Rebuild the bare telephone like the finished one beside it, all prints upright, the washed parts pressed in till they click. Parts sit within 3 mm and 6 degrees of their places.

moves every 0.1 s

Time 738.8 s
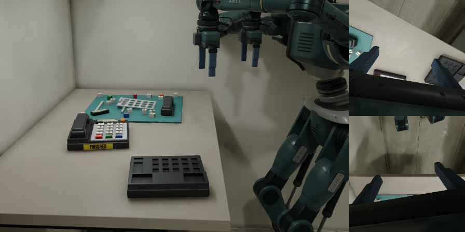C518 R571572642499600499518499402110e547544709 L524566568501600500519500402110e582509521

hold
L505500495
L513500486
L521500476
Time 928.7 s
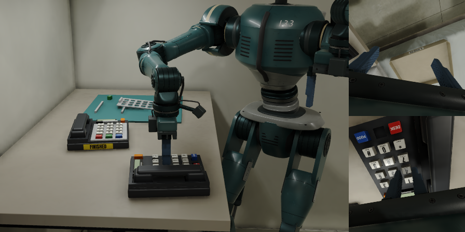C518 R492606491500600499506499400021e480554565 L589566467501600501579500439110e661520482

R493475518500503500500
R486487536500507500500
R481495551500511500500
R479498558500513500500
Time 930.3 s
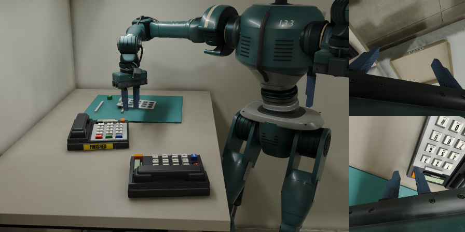C518 R459601584500600499417500444030e467541656 L589566467501600501579500439110e661520482

R478500561500524500500
R478500561500524500500
R477500561500523500500
R477499560501523500500
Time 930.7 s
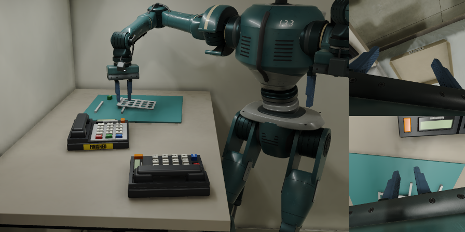C518 R451601606500600499404500472030e481530674 L589566467501600501579500439110e661520482

R478500561501522500500e531483524
R478500561500521500500e529487520
R478500560500520500500e525491516
R477500561501519500500
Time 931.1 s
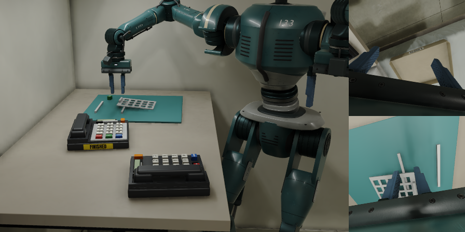C518 R441601635500600499400500506030e494524683 L589566467501600501579500439110e661520482

R477500560501518500500
R478500561501516500500
R478502561500514500500
R479507559500511500500e502505502
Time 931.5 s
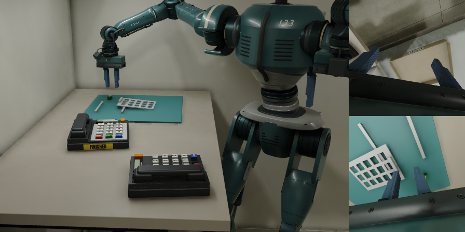C518 R432601661501600499404501529030e499522685 L589567467501600501579500439110e661520482

R482516550501506500500e496511500
R486525538501502501500e490511497
R491526522e490508496
R496521511e492507497
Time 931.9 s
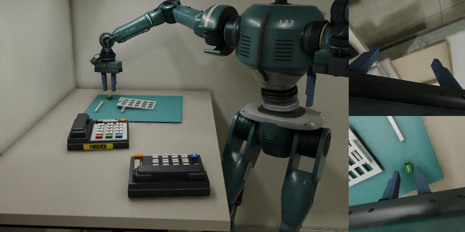C518 R427611675500600499405500532030e496526684 L589566467501600501579500439110e661520482

R498511503500500500500
R499504500
hold
hold
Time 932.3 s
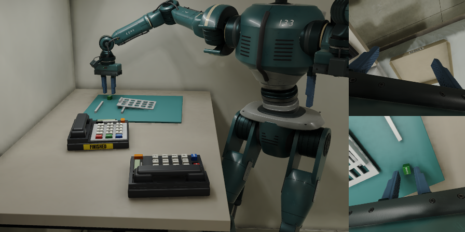C518 R426613675500600499405500532030e495527684 L589566467501600501579500439110e661520482

hold
hold
R501508501500502500500
R501515502500503500500
R501515501
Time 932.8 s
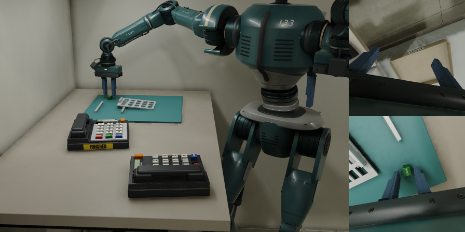C518 R427616676500600499406500534030e494528683 L589567467501600501579500439110e661520482

R500509500500501500500
R500504500
hold
hold
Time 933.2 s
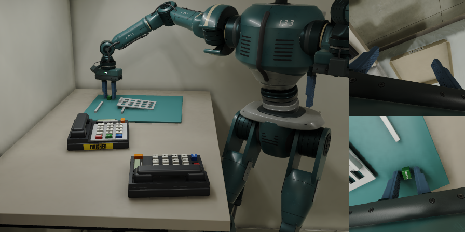C518 R426618676500600499406500535030e493528683 L589566467501600501579500439110e661520482

R500500500500500500470
hold
hold
hold
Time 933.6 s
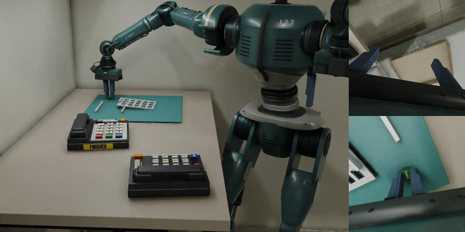C518 R426618676500600499406500535015e493528683 L589566467501600501579500439110e661520482

hold
hold
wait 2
R500489500
R501478498500499500500
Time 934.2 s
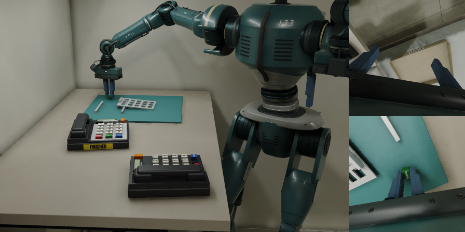C518 R426617676500600499406500535014e493528683 L589566467501600501579500439110e661520482

R507472487500494500500
R513474473500487500500
R520481459500480500500e513492506
R526489449500476500500e509496504
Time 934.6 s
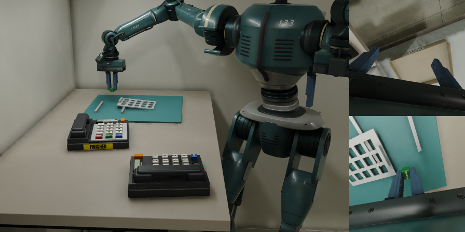C518 R433606663500600500401500514014e499523685 L589566467501600501579500439110e661520482

R528496444499472500500
R529499442499469499500
R528500442499466499500
R528501442499464499500e487505494
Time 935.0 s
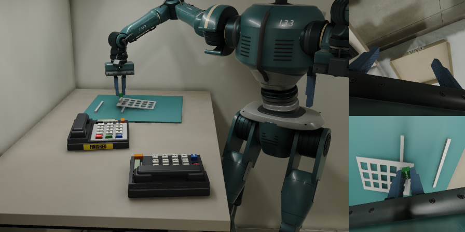C518 R445605639500600500405500468014e498522685 L589566467501600501579500439110e661520482

R529501443499462500500e483509491
R528500443499460500500e480511490
R528500443500459500500
R528500443500458500500
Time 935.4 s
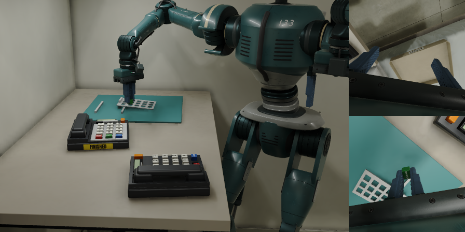C518 R455605618500600499433499426014e490526680 L589566467501600501579500439110e661520482

R529501443500457500500
R528500443499457499500
R528500443499457499500
R528500443499456500500
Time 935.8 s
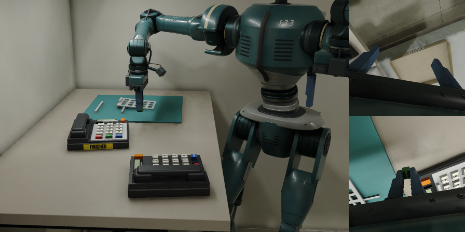C518 R468605590500600499497499400014e475535667 L589566467501600501579500439110e661520482

R528501443500456500500
R528500443500457500500
R528500443499458500500e476524438
R528500443499459500500
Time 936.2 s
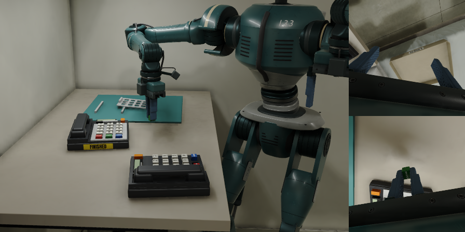C518 R480605566500600499557499418014e462547643 L589567467501600501579500439110e661520482

R528500443500460500500
R529501442500461500500
R529501442499463500500
R529500443499465500500
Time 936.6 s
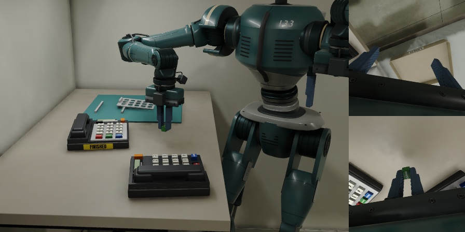C518 R492605542500600500592500460014e459554614 L589566467501600500579500439110e661520482

R528500443499468500500
R528500443499471500500
R529501442500474500500
R528501444499479500500
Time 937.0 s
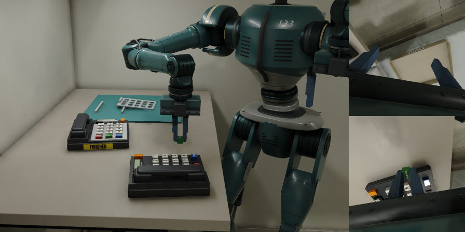C518 R502605521500600500600500496014e466556587 L589566467501600500579500439110e661520482

R525502449499488500500
R521504456
R516507468
R510508479
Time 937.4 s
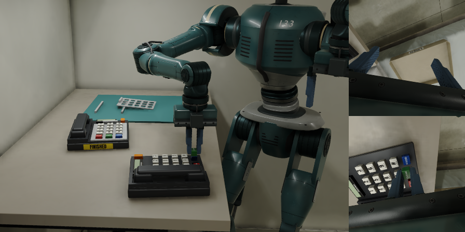C518 R512607502500600500600500507014e477555570 L589567467501600501579500439110e661520482

R504506490
hold
R500500500
hold
R500501500
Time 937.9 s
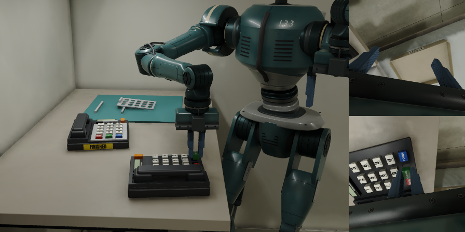C518 R512608500500600499600500506014e478556568 L589566467501600501579500439110e661520482

R500505500
R500510500
R500511500
R500510500
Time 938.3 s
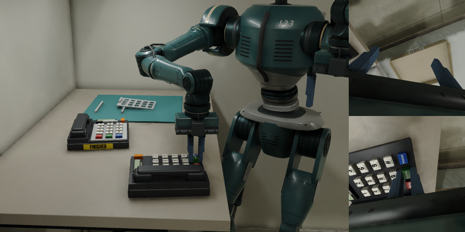C518 R512612500500600499600500506014e479557568 L589566467501600501579500439110e661520482

R500511499
R500513500
R500512500
R500513501
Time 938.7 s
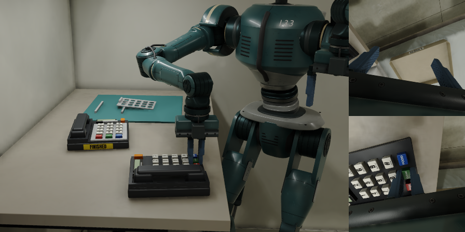C518 R512613500500600499600500506014e479558568 L589566468500600500579500439110e661520482

hold
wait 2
R500506501
R500500501
R500498501
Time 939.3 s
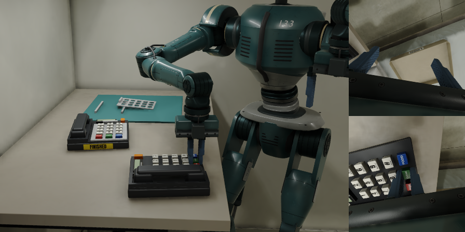C518 R512613500500600499600500506014e479558568 L589567467501600501579500439110e661520482

hold
hold
hold
R501499500
R502499500500500500510
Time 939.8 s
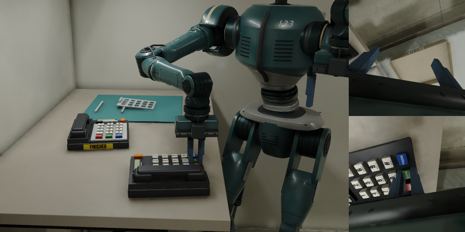C518 R512613500500600499600500506014e479558568 L589566467501600501579500439110e661520482

R502499500500500500503
hold
R500494500
R500488500
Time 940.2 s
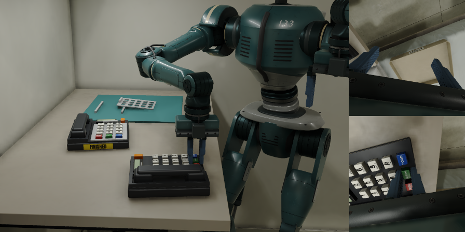C518 R512613500500600499600500506018e479558568 L589566467501600501579500439110e661520482

R500485500
R499487503500500500540
R491492518500503500540
R483497535500507500540
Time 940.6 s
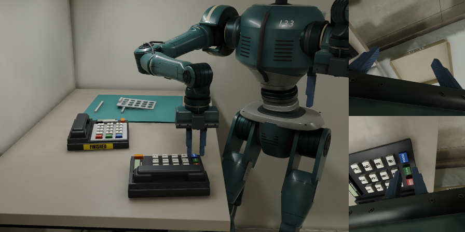C518 R511607502500600499600500505027e476555570 L589567467501600501579500439110e661520482

R477499548500512500537
R475500555501514499500
R474500557501516499500
R473500558501518500500
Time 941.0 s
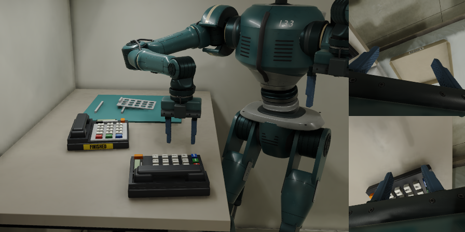C518 R503607521500600499599500489059e464556591 L589566467500600501579500439110e661520482

R473500558501520500500
R473501559501521500500
R474501558500522499500
R474500558500522499500
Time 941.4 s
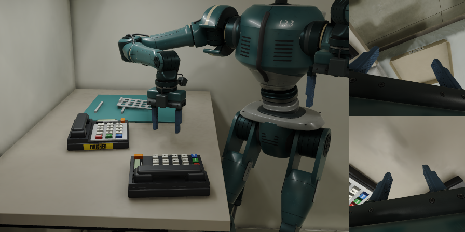C518 R490607548500600498590499457064e459554618 L589567467500600501579500439110e661520482

R474500558501523500500
R473500557501523500500
R473500557501524500500
R473500557501524500500
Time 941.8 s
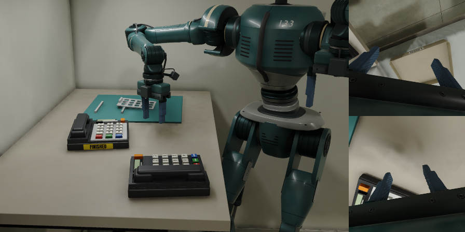C518 R479607573500600499571499430064e463546647 L589566467501600501579500439110e661520482

R474500557501524500500
R473500558500523500500
R473500558500523500500
R473500558501522500500
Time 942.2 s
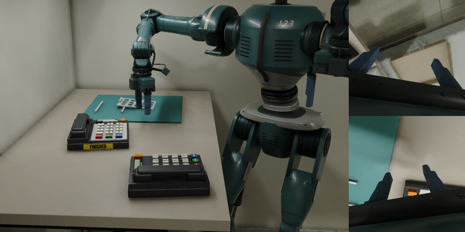C518 R468607597500600499543499410064e477534670 L589566467501600501579500439110e661520482

R473500557501521500500
R473500557500520500500e537479528
R473500558500519500500e535484524
R473500558500518500500
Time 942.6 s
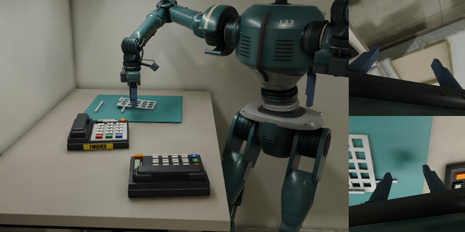C518 R458607618500600499519499402064e493524682 L589566467501600501579500439110e661520482

R473500558501515500500
R474500556501513500500
R476502551501510500500e512499506
R480504544500506500500
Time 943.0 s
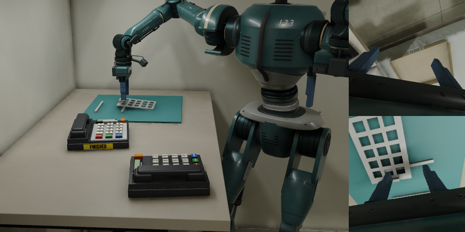C518 R446607644500600499496499400064e501521686 L589567467501600501579500439110e662520482

R485506532500503500500
R490507521
R495505510
hold
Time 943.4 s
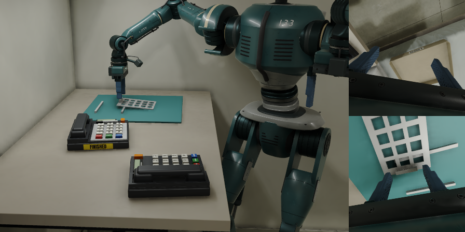C518 R442610655500600499493499400064e502522686 L589566467501600501579500439110e662520482

hold
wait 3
R500500499
hold
hold
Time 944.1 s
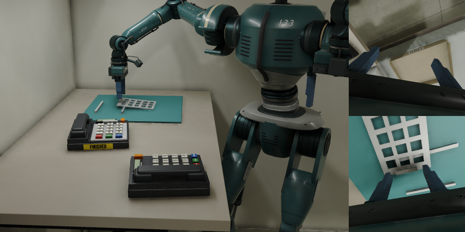C518 R442610654500600499493499400064e501522686 L589566467501600501579500439110e661520482

hold
R499509501500500505500
R498516501500501509500
R498515501
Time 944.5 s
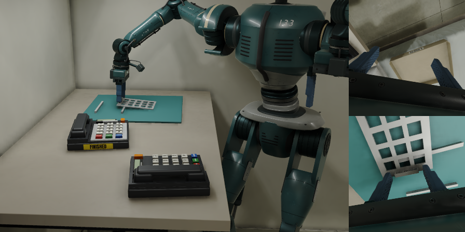C518 R441614655493600499492499400064e502521687 L589566467501600501579500439110e661520482

R499508501
hold
R500501500
R500500499500500500460
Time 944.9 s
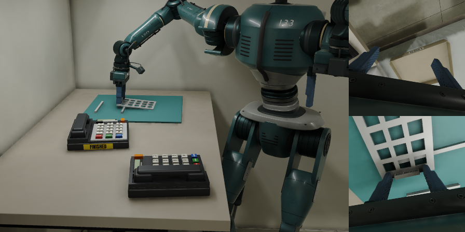C518 R441615655492600499492499400064e502522687 L589566467501600501579500439110e661520482

R500500500500500500460
R500500500500500500460
R500500500500500500460
R500500500500500500490
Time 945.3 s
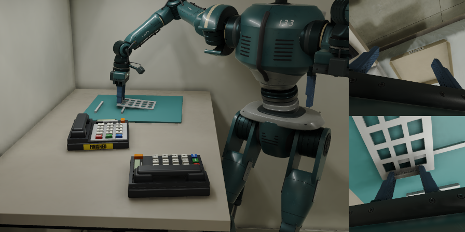C518 R441615655492600499492499400049e502522686 L589566467501600501579500439110e661520482

R500500500500500500490
R500500500500500500490
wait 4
R501490500500500496500
R503478498500500492500
R504468490500499493500
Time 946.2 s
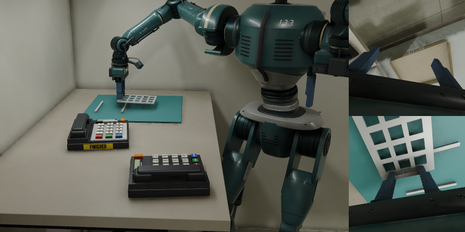C518 R442610654499600499492499400049e502521686 L589566467501600501579500439110e661520482

R506466478e504496501
R510472461500499499500e498500499
R514482447500499500500e488502494
R515492439500498500500e477507489
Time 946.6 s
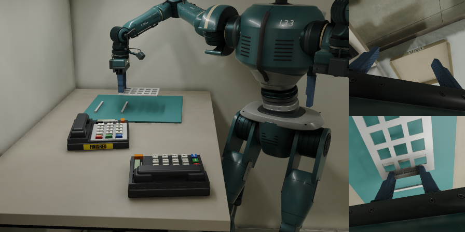C518 R445600640500600499494499400049e500520685 L589566467501600501579500439110e661520482

R516498437500498500500e471512486
R515500437500498500500
R516500438500498500500
R516500437499497500500
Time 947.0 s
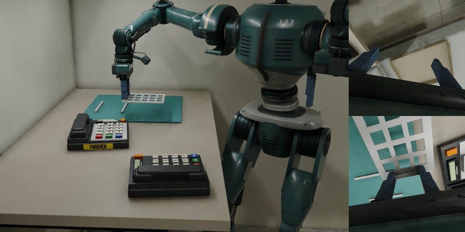C518 R453599610500600500497500400049e487526678 L589566467501600501579500439110e661520482

R516500438499497500500
R516501438500498500500
R516501438500498500500
R515500437500498500500
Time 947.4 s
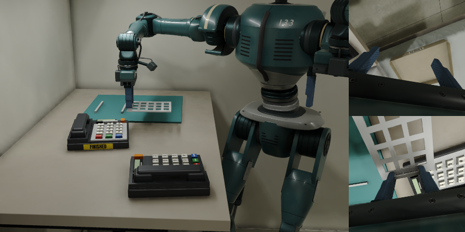C518 R458599587500600500500500400049e470538662 L589566467501600501579500439110e661520482

R515500438499497500500
R515500438
R516500437500498500500e482520436
R516500437500498500500e488516434
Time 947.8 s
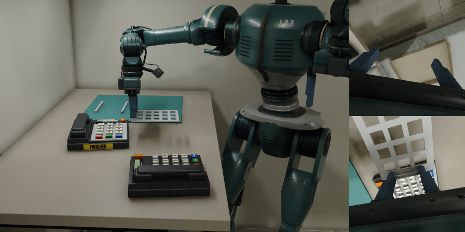C518 R465599558500600500504500400049e460549636 L589567467501600500579500439110e661520482

R516500437
R516500438499498500500
R516501438
R516500438
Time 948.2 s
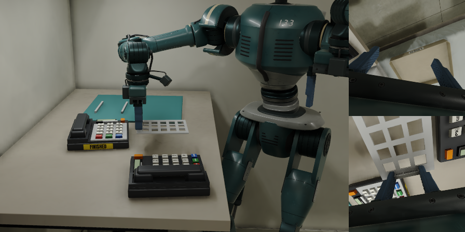C518 R471599535500600500506500400049e460554609 L589566467501600501579500439110e661520482

R516500438499499500500
R516501437
R515503439
R513509447
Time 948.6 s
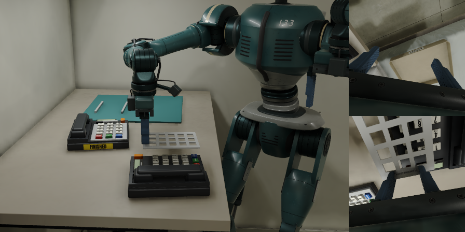C518 R478600509501600500506500400049e468554583 L589566467501600500579500439110e661520482

R510515459
R505519478
R501519492
R499514500
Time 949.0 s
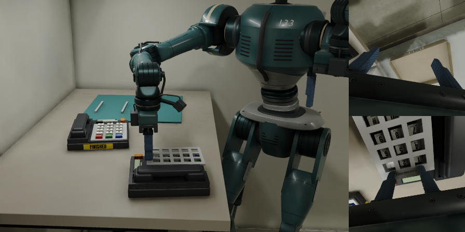C518 R481606498501600499506499400049e474556573 L589567467501600501579500439110e661520482

R499505501500500500500
hold
hold
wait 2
R499502499500499500500
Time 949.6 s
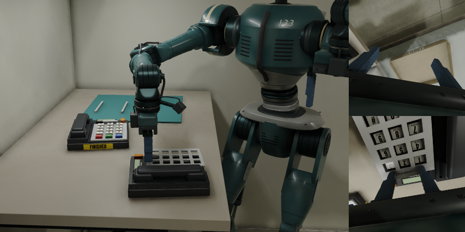C518 R480608498500600499506499400049e474556573 L589566467501600501579500439110e661520482

R499503499
R500503500500500500500
R500501501500501500500
R500501501
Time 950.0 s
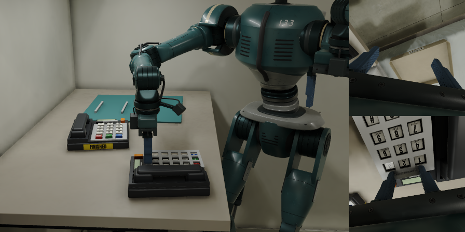C518 R480609498500600499506499400049e474557573 L589566467501600501579500439110e661520482

R500502501
R500505500
R500505500
R500504500
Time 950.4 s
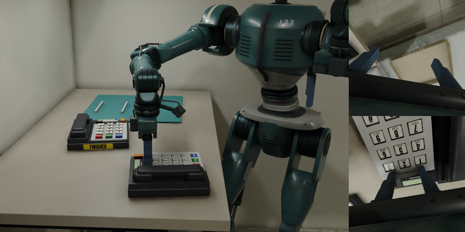C518 R480610498500600499506499400049e475558573 L589566467501600501579500439110e661520482

hold
R500500500
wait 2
R501501500
R501503500
R500504500
